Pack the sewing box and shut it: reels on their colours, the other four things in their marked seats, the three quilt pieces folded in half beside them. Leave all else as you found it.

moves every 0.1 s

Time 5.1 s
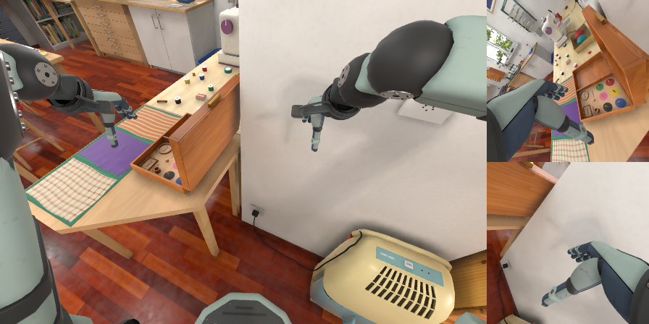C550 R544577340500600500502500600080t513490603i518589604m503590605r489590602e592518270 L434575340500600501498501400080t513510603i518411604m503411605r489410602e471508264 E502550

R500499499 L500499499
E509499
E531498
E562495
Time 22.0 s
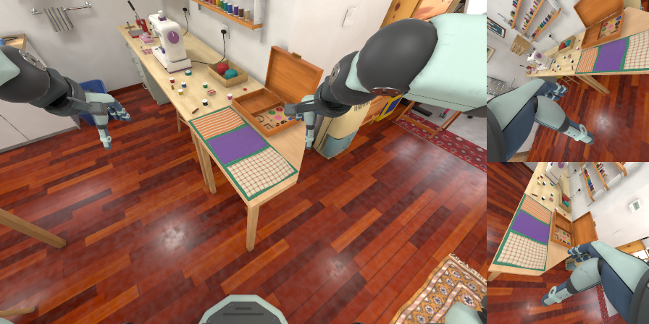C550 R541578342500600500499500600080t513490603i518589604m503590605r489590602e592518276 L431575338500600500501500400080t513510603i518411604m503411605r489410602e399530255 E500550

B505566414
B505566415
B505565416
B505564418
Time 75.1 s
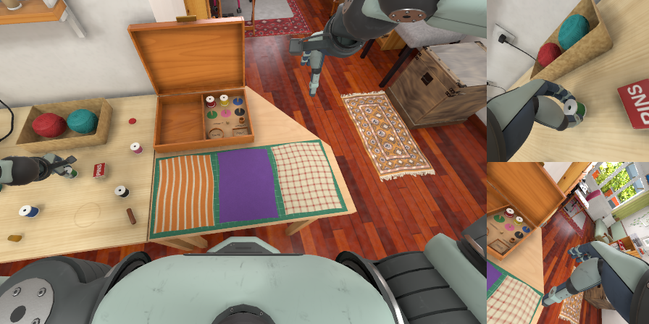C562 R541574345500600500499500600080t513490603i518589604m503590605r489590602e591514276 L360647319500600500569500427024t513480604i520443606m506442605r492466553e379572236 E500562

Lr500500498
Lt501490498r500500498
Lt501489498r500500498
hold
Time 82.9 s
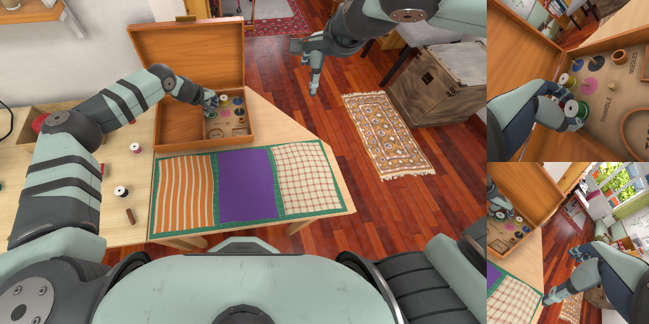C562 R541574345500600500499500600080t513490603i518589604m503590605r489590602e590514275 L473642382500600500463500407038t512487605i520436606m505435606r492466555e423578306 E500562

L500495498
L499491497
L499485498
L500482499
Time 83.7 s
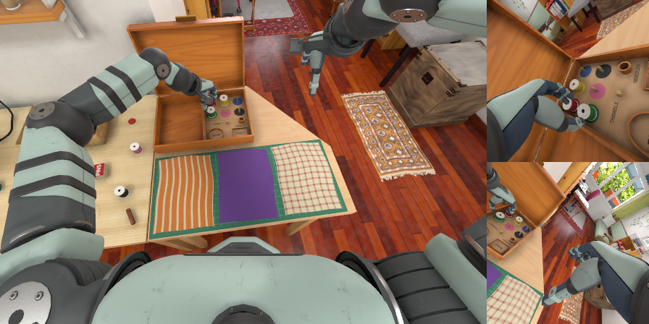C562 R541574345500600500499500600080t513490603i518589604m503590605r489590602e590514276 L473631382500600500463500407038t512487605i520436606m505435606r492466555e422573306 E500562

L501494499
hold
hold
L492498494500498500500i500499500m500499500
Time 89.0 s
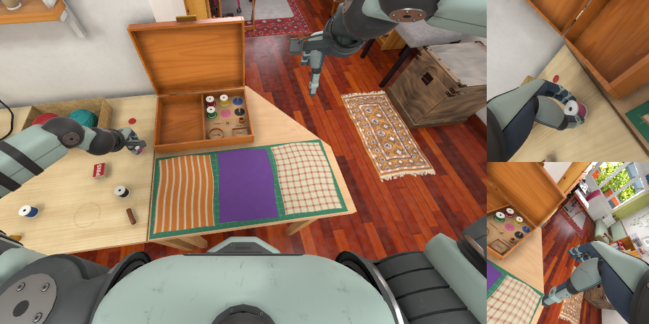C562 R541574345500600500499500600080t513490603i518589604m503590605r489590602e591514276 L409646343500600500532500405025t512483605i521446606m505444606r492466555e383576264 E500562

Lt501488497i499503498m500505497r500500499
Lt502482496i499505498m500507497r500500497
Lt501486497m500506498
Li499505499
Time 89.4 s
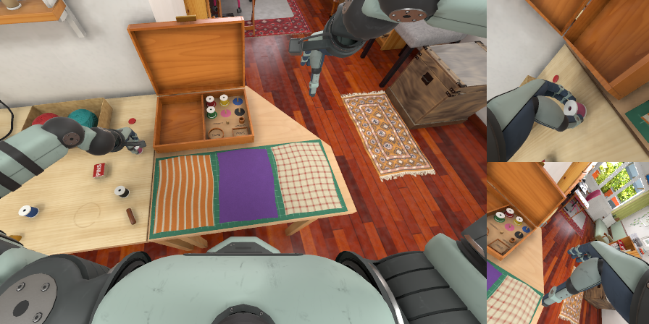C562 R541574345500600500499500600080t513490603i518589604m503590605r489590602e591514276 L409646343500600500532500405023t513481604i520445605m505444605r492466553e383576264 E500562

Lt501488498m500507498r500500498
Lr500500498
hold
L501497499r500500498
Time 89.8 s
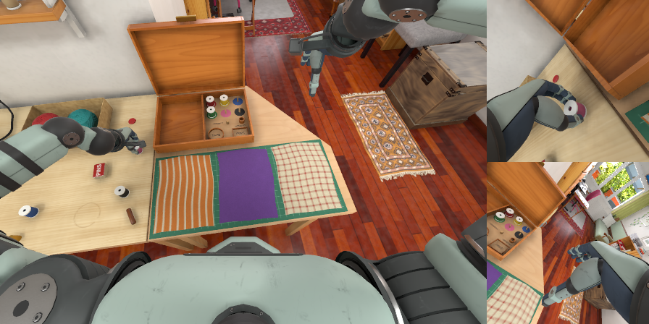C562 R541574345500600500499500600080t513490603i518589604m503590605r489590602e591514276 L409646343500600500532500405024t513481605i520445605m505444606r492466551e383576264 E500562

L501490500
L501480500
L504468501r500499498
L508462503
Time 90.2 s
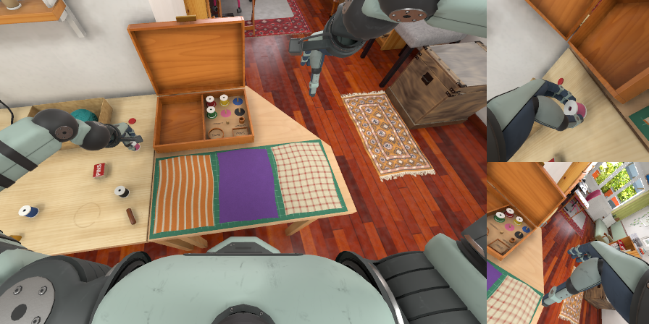C562 R541574345500600500499500600080t513490603i518589604m503590605r489590602e591514276 L410638344500600500532500405024t513481605i520445605m505444606r492466549e383573265 E500562

L517468509500505501500
L527478514500511501500r500499499e508499520
L535486519500513500500
L540491521500514500500
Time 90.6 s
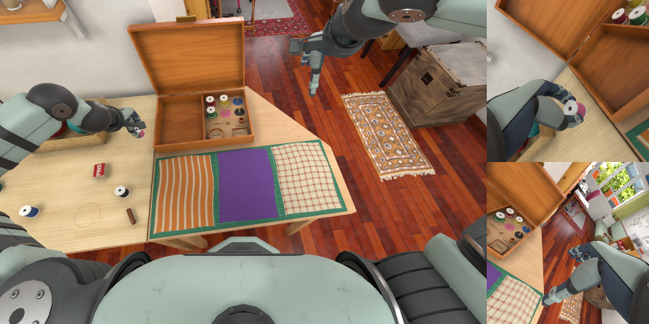C562 R541574345500600500499500600080t513490603i518589604m503590605r489590602e591514276 L420628350500600500519500402024t513481605i520445605m505444606r492464547e386572273 E500562

L543491523501515500500
L543492523501515500500
L543493522500515500500
L543494522500515500500
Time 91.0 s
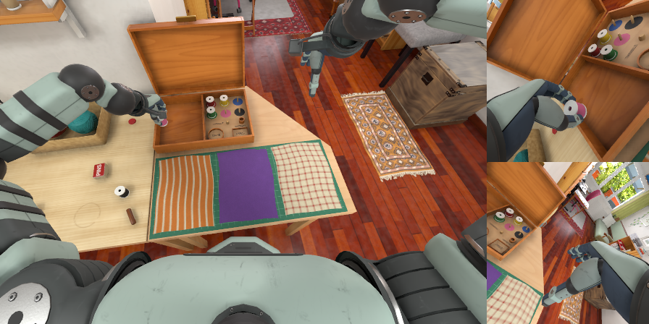C562 R541574345500600500499500600080t513490603i518589604m503590605r489590602e591514276 L438625360500600500497500400024t513481605i520445605m505444606r492464547e394570285 E500562

L544495522501514500500e525501529
L544497521501512500500e528501528
L544498520500511500500e531501527
L544498520500510500500e534501526
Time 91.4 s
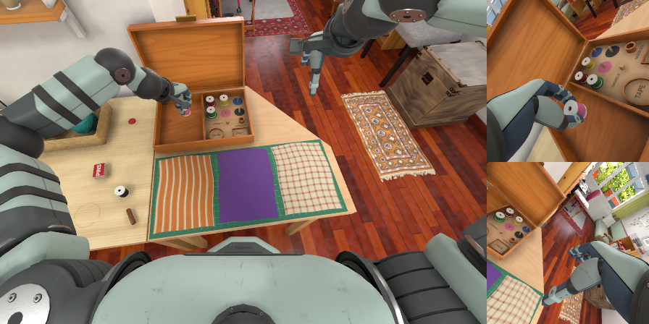C562 R541574345500600500499500600080t513490603i518589604m503590605r489590602e591514276 L457624370500600500478500402024t513481605i520445605m505444606r492464547e406570297 E500562

L544501519500510500500
L544502519501510500500
L544501520501510499500
L542503519501510500500
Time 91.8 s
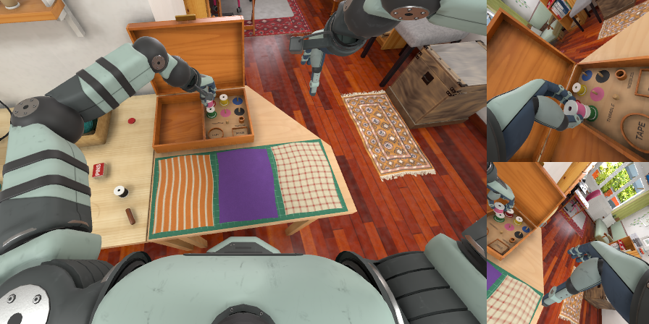C562 R541574345500600500499500600080t513490603i518589604m503590605r489590602e590514275 L476624379500600500463500407024t513481605i520445605m505444606r492464547e422569306 E500562

L534509514501508500500
L524515509500505500500
L512517504
L503515500
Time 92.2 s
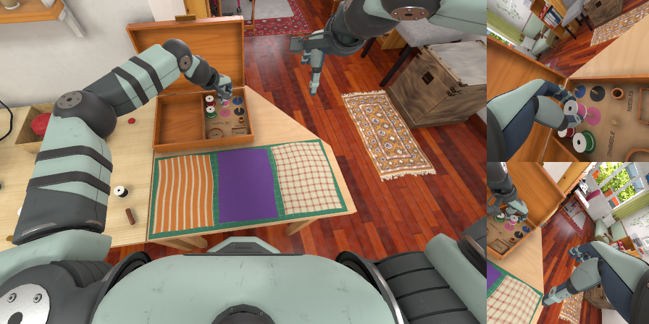C562 R541574345500600500499500600080t513490603i518589604m503590605r489590602e590514275 L487630384500600500456500410023t513481605i520445605m505444606r492464547e433571310 E500562

L499510498
hold
L499500499501500500500
L500499499
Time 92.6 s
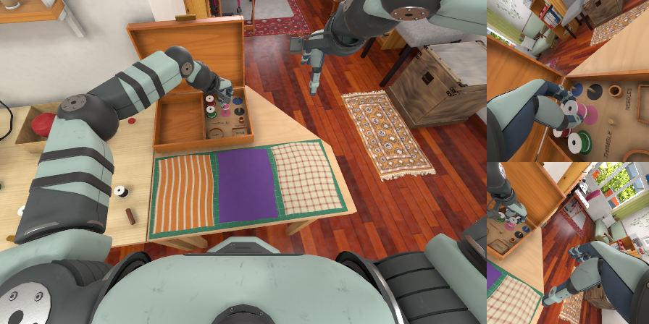C562 R541574345500600500499500600080t513490603i518589604m503590605r489590602e590514275 L487633384500600501456501410024t513481605i520445605m505444606r492464547e433572310 E500562

hold
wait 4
L499499498
hold
hold
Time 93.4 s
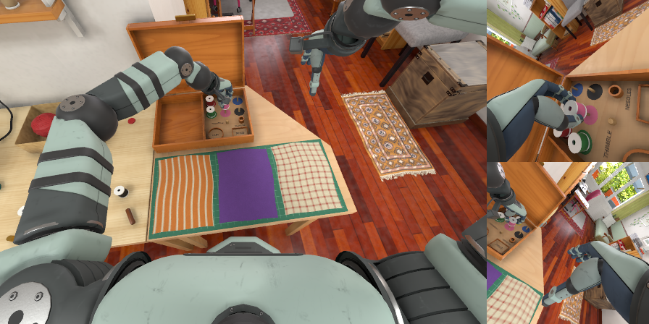C562 R541574345500600500499500600080t513490603i518589604m503590605r489590602e590514275 L487633384500600501456501410024t513481605i520445605m505444606r492464547e432572310 E500562

hold
L499502499
L498504500e502508500
L498507500e502509500
L499509499
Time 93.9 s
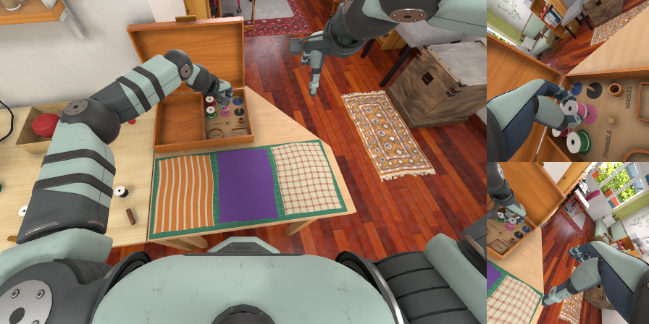C562 R541574345500600500499500600080t513490603i518589604m503590605r489590602e590514275 L486635384500600501456501410023t513481605i520445605m505444606r492464547e432575310 E500562

L500510499
L500510499
L499509498
L499508498
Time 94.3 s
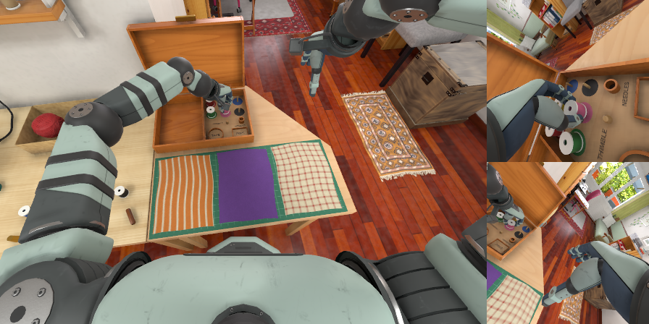C562 R541574345500600500499500600080t513490603i518589604m503590605r489590602e590514275 L486639384500600501456501410023t513481605i520445605m505444606r492464547e433577310 E500562

L500506499
L500504499
L500501499
hold
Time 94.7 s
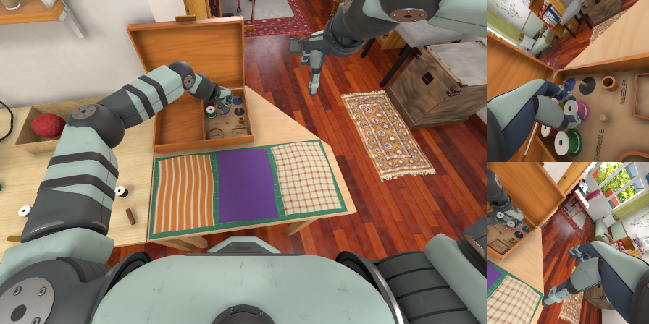C562 R541574345500600500499500600080t513490603i518589604m503590605r489590602e590514275 L486642384500600501456501410023t513481605i520445605m505444606r492464547e433578310 E500562

hold
Lt500494499i500503499m500503499
Lt499500500i500501500m500501500
Lt500501500i500499500m500499500
hold
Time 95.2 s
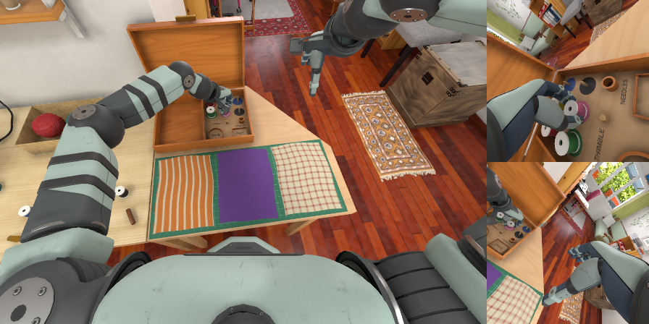C562 R541574345500600500499500600080t513490603i518589604m503590605r489590602e590514275 L486642384500600501456501410026t512483605i520445606m505443606r492464547e433578310 E500562

Lt501500500i500498500m500499500
Lt500501500m500499500
Lt500505500i500495500m500494500
Lt500506500i500492500m500493500r500501504
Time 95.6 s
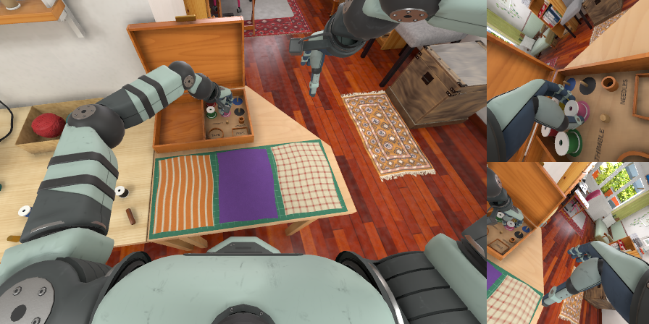C562 R541574345500600500499500600080t513490603i518589604m503590605r489590602e590514275 L486642384500600501456501410030t512484605i520442606m505441606r492464547e433578310 E500562

Lt500503500r500502505
Lt500500499r500502506
Lm500499499r500501504
Lr500500503
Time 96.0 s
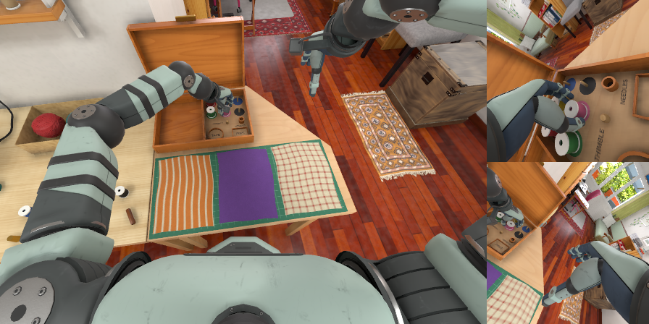C562 R541574345500600500499500600080t513490603i518589604m503590605r489590602e590514275 L486642384500600501456501410039t513487605i520435606m505435606r492466553e433578310 E500562

hold
hold
L499496498r500500501
L499491497
L499485498
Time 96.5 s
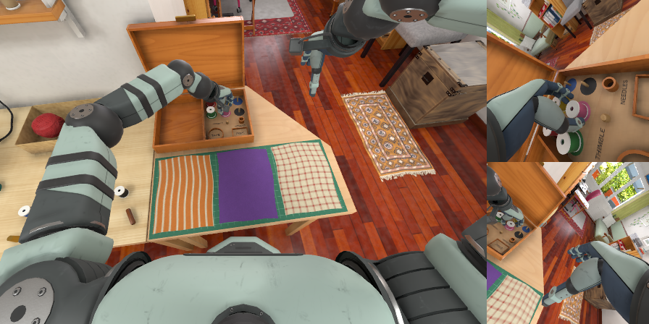C562 R541574345500600500499500600080t513490603i518589604m503590605r489590602e590514275 L486640384500600501456501410039t513487604i520435606m505435605r492466555e432577310 E500562

L499482498
L500482499
L500484499
L500487499
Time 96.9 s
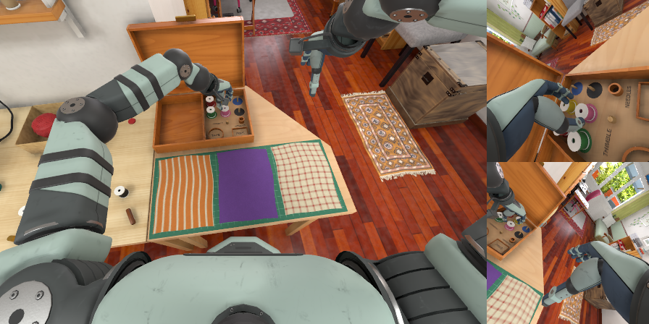C562 R541574345500600500499500600080t513490603i518589604m503590605r489590602e590514275 L486633384500600501456501410039t513487604i520435606m505435605r492466556e432573310 E500562

L499490499500501500500
hold
L500498499
L500499499
hold
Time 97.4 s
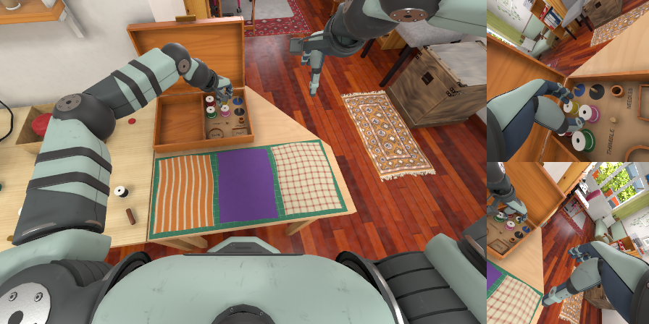C562 R541574345500600500499500600080t513490603i518589604m503590605r489590602e590514275 L486630384500600501455501411039t513487604i520435606m505435605r492466556e432572310 E500562

L498499498t500502500i499498499m500498500
L492498493500499500500t500505500i499494499m500495500
L484497488i500495500m500495500
L474496481500498499500e470503489
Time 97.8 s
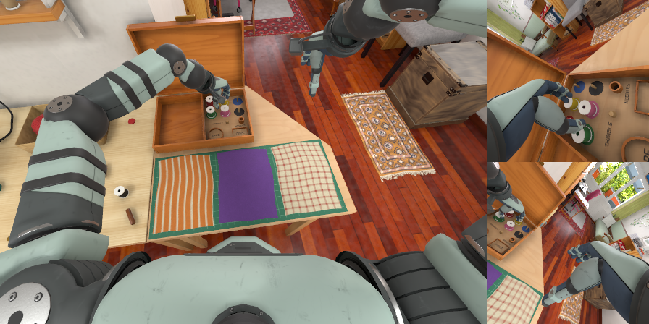C562 R541574345500600500499500600080t513490603i518589604m503590605r489590602e590514275 L483630381500600501456501410046t512490604i520431605m505431605r492466556e427571308 E500562

Re499500502 L466495476500498500500e463504484
L462494473499497500500e461501481
L461493472e461498478
L461496471499498500500e463501475
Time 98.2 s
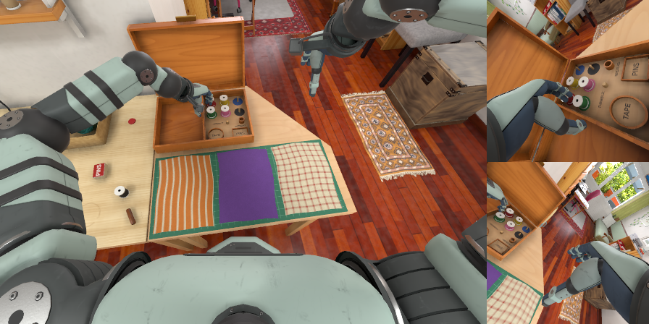C562 R541574345500600500499500600080t513490603i518589604m503590605r489590602e591514275 L467628371500600501459501409049t512491604i520430605m505430605r492466556e410572300 E500562

L461494471500497500500
L462496469500497500500
L464497467499498500500
L465497466499498500500
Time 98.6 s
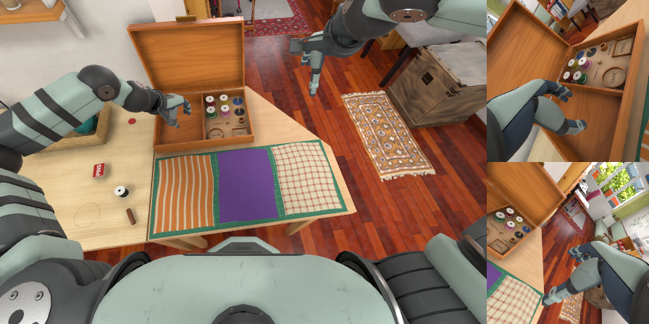C562 R541574345500600500499500600080t513490603i518589604m503590605r489590602e591514276 L451626357500600501463501407049t512491604i520430605m505430605r492466556e395571286 E500562

L467498464
L469499462
L470499462500499500500
L471500461
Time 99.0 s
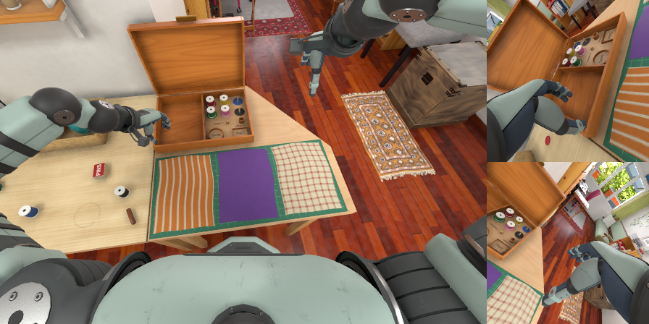C562 R541574345500600500499500600080t513490603i518589604m503590605r489590602e591514276 L437626342500600501465501406049t512491604i520430605m505430605r492466556e384571268 E500562

L472501460
L472501460499500500500
L473501460499499500500
L473501460
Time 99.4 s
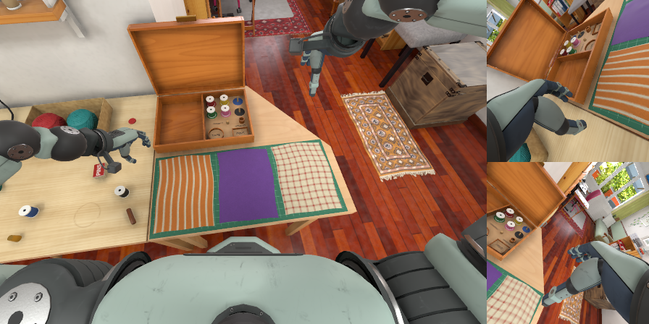C562 R541574345500600500499500600080t513490603i518589604m503590605r489590602e591514276 L425627325500600500466500406049t512491604i520430605m505430605r492466556e379570246 E500562

L472501460
L472501461500499500500e504495445
L474503462e508492449
L479510470e508495462
